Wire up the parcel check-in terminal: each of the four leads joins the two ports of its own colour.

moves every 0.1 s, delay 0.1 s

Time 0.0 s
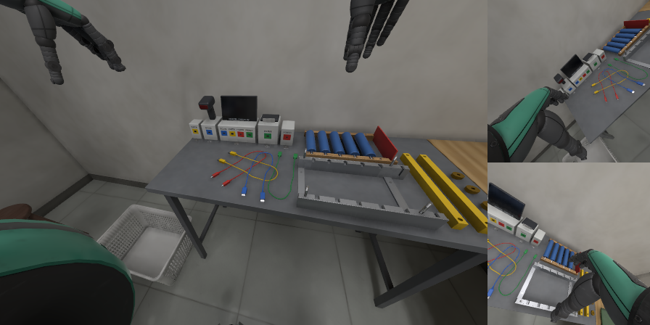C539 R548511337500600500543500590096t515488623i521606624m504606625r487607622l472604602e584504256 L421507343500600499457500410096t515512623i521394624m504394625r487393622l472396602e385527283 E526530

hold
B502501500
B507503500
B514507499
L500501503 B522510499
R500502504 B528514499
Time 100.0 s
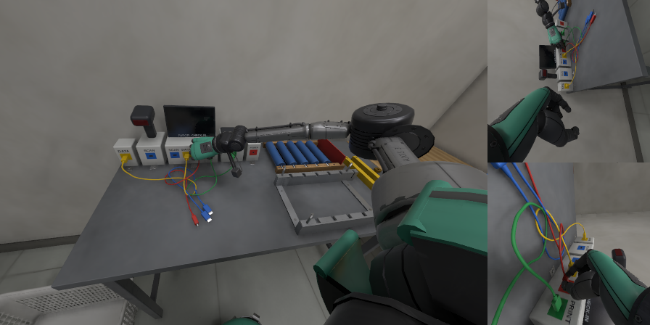C539 R469600376477571566407503464000t516540624i515564628m507545563r490543556l478542551e573530325 L386570286451577540436500423019t515477624i515429626m506456574r490460566l479461559e389538166 E464531

R502491489499513500500t500495500i500504499m500500502r500499501l500499501
R502491490499517500500t500488500i500506497m500499505r500500503e503507499
R501491489499522500500t499487501i500506498m500499504r500499504l501498505
R500490487499525500500i500503499m500498505r500499503l501499504
R500490484499529501500t499495500m500498504r500497504l501498504
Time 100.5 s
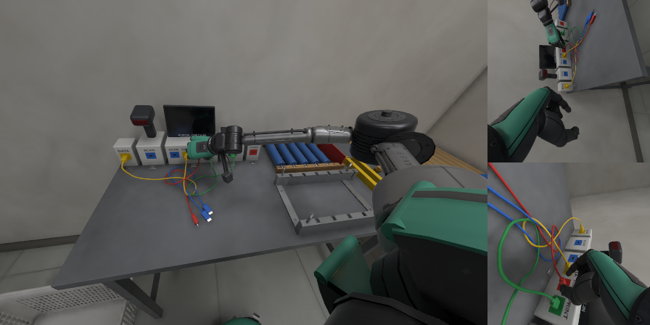C540 R470595371495572569401503489011t516530624i515569626m507544567r490542559l478540553e575533324 L386570286451577540436500423019t515477624i515429626m506456574r490460566l479461559e389538166 E464531

R501491482499531501500i500499500m500499504r500498504l500499504
R502493481498532501500l500500504
R502495481498532500500m499500502r500500502e465499509
R502497481498533500500m499501502r500500502
R502497481499533500500
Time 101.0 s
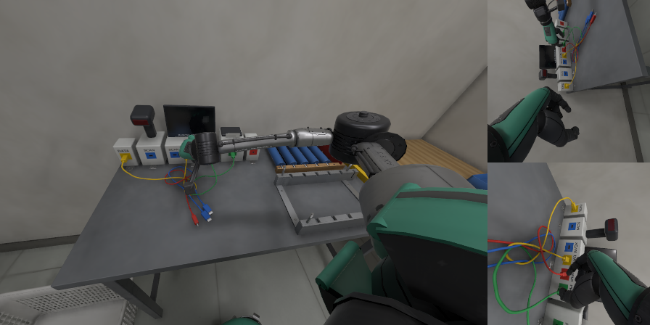C540 R472591362529574561409502541016t515525624i515570626m507542572r490540564l478539559e564535327 L386570286450577540437500423019t515477624i515429626m506456574r490460566l479461559e389538166 E464531

R503500480498532500500
R503501480498532500500m500501501
R504503481498533500500e461505500
R504504481499533499500e461505498
R503505482499532499500e463498496
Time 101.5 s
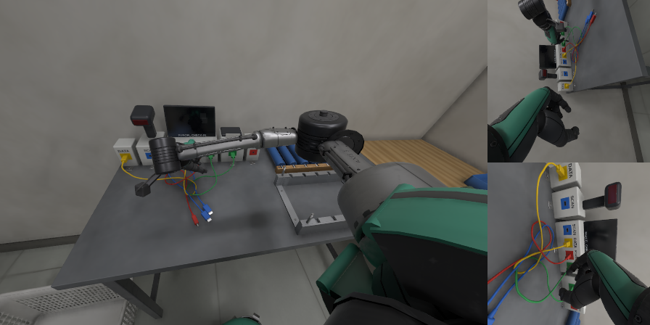C540 R475590352556575535446501584016t515525624i515570626m506543574r490540566l479539560e544538329 L386570286450577540437500423019t515477624i515429626m506456574r490460566l479461559e389538166 E464531

R503506482498532500500e463480495
R504505483498532500500e464465493
R505506484499533500500e466467491
R504506486499533501500e471476490
R504508488499533501500e475485490
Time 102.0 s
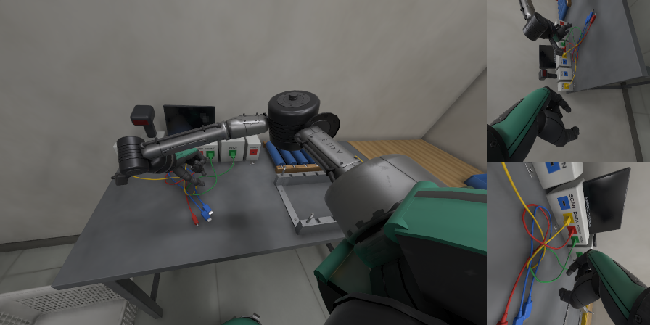C540 R477592342566575500499501600016t515525624i515570626m506543574r490540566l479539560e526528326 L386570286450577540437500423019t515477624i515429626m506456574r490460566l479461559e389538166 E464531

R504508490500532501500e479491491
R504510491500531500500e482497492
R504509493500529500500e487499494
R503508495500526501500e491501496
R503507497500522501500e494503498
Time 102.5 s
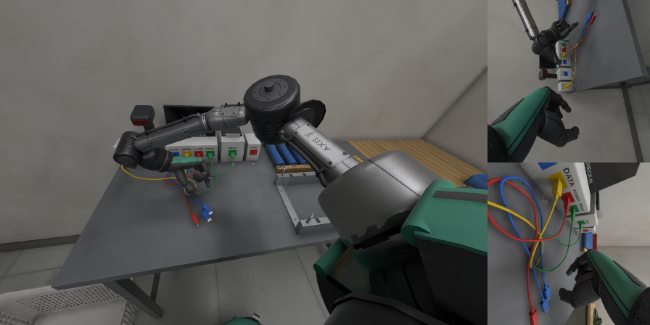C540 R479597335555576466552500585016t515525624i515570626m506543574r490540566l479539560e516524322 L386570286450577540437500423019t515477624i515429626m506456574r490460566l479461559e389538166 E464531

R502506498499518500500e496504498
R502507498499514500500e497506499
R501507499500510500500e498507500
R501508500500506500500e499506500
R501508500500502500500
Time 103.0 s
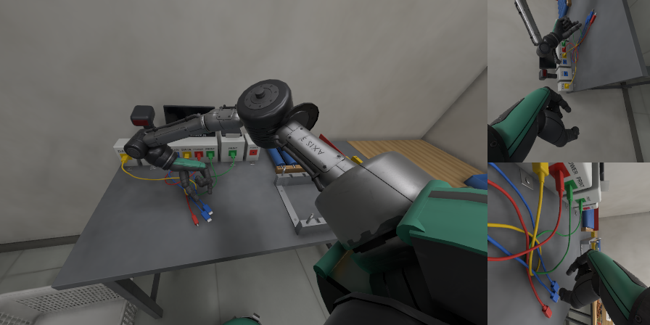C539 R479601334542576451575500566016t515525624i515570626m506543574r490540566l479539560e514527321 L386570286450577541437500423019t515477624i515429626m506456574r490460566l479461559e389538166 E464531

hold
hold
hold
R501505502500498500500
R501510504501497500500
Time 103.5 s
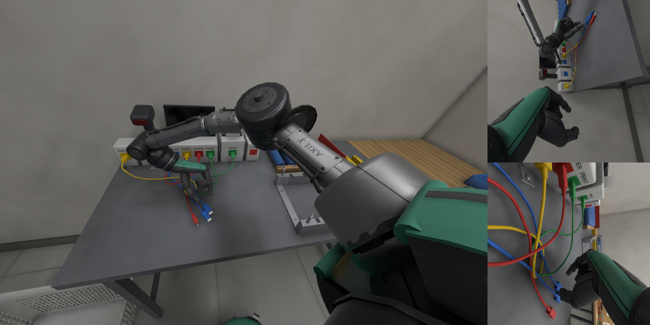C540 R480602334541576451576500565016t515525624i515570626m506543574r490540566l479539560e514527321 L386570286451577541436500423019t515477624i515429626m506456574r490460566l479461559e389538166 E464531

R501513503
R501512502
R500510501
R500507500
hold
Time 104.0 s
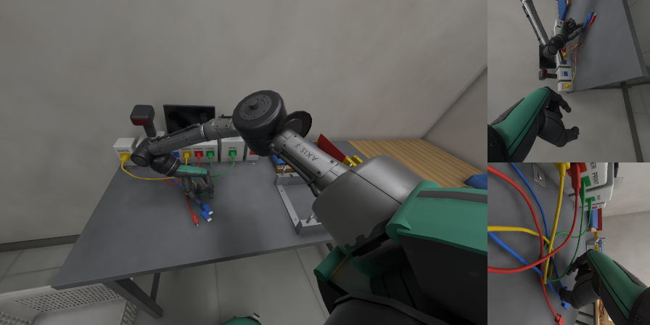C540 R480608335543577452575500567016t515525624i515570626m506543574r490540566l479539560e513531320 L386570286451577540436500423019t515477624i515429626m506456574r490460566l479461559e389538166 E464531

Ri500499500
Ri501498500
hold
R500502499
R499502498500500499500
R499502497
R499502494501500498500i501497499
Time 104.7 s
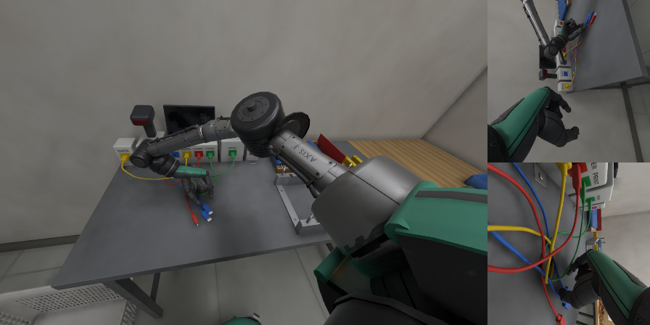C540 R480608335544577453575498567016t515525624i515571626m506543574r490540566l479539560e512531320 L386570286451577541436500423019t515477624i515429626m506456574r490460566l479461559e389538166 E464531

R499502492502500498500i501496499
R501502491t501499501
R504502491
R506502491t502501500i500497499
R506502492t502506499i500493499m500500498r500501498l500500498
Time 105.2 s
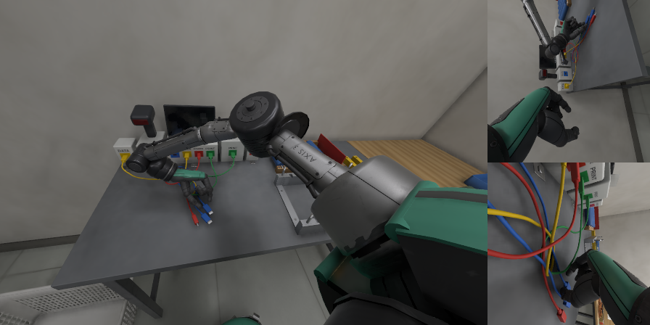C540 R480608332545577455574496567013t514527624i516567625m506543574r490540566l479539560e512531320 L386570286451577541436500423019t515477624i515429626m506456574r490460566l479461559e389538166 E464531

R505502493m500500497r500500497l501500497
R504501495t502503500i500497500m500500497
Rm500500497r500500497l501500498
Rt501497501i499503501m500500497l500501498
Rm500500499r500501500l500501500
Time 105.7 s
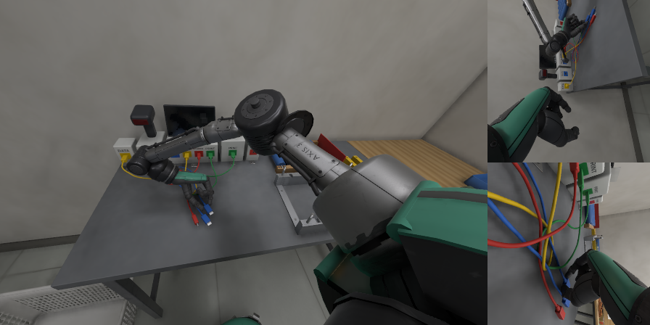C540 R482609330545577454574496567006t514532623i516562624m506543570r490540562l479539556e514530321 L386570286451577541436500423019t515477624i515429626m506456574r490460566l479461559e389538166 E464531

Rm500500502r500501502l500500501
Rt501498501l500499502
Ri500499500m500500503r500500502
R502501498t502502500i501496499
R502501496t502507498i502490497m500500499r500500499l500500499
R503501495t502513497i502486496m500500497r500500497l501500498
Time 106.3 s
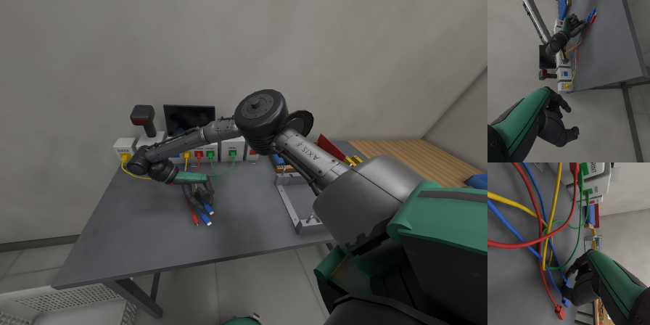C540 R482609330545577454575496567007t514532624i515564625m506543572r490541564l479539558e514530321 L386570286451577541436500423019t515477624i515429626m506456574r490460566l479461559e389538166 E464531

Rt502513496i502487496
R502501498m500500497r499500497l501501498
Rm500500497r499500497l500501498
Rm500500497l500500498
Ri502487496m500500497r500501497l500500498
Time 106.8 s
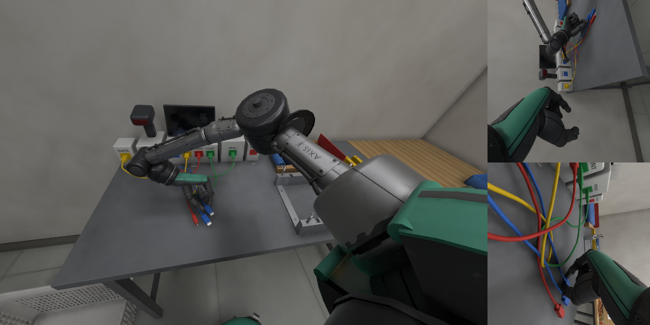C540 R482609328545577455574496567003t514534623i516561624m507543568r490541560l479540555e514530321 L386570286451577541436500423019t515477624i515429626m506456574r490460566l479461559e389538166 E464531

hold
Rm500501497r500501498l500501498
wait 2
R500496499500497500500m500501499r500501499l500501499
R499491499500494500500
R498488500500489500500t502510497i501490497r500501499e498486498
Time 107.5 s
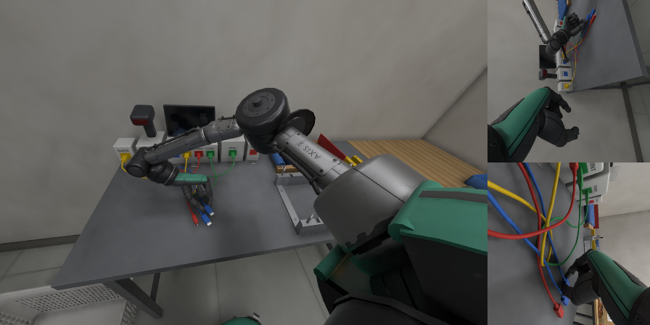C540 R482608328547577456572495569004t515534623i516561625m507545563r490542556l478541551e514530321 L386570286451577540436500423019t515477624i515429626m506456574r490460566l479461559e389538166 E464531

R497488500500484500500t501505499i500495499r500501499
R495488501500479500500t501503499i500496499r500501500
R493488501500476500500m500500501r500500501l501500501
R491489503500473500500
R489489504501470500500t500505499i501494498
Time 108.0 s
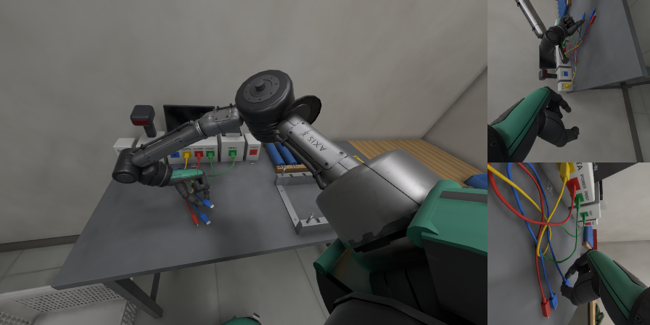C540 R480602330559576473546496589005t515533623i516561625m507545563r490543556l478542551e513523320 L386570286451577541437500423019t515477624i515429626m506456574r490460566l479461559e389538166 E464531

R487490505501469500500t500506499e499480495
R486491505500469500500t500508498i501492498
R485493507500470500500t500510497i501491497
R486495508500470501500t501511497i502489497r500500499l500500499
R485496509500469501500t501512496i502488496m500500499
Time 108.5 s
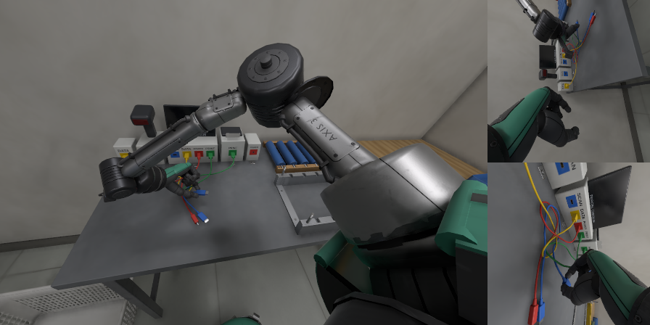C540 R473597334565576507494496600004t514534623i516561625m507545563r490543557l479542552e514514318 L386570286451577541436500423019t515477624i515429626m506456574r490460566l479461559e389538166 E464531

R485497510500469501500t501514496i502486495
R484498510501469500500t502514496e517497506
R484499511501470500500r499501500e524506512
R484500512500470501500e527508513
R485500514500469501500e532508513
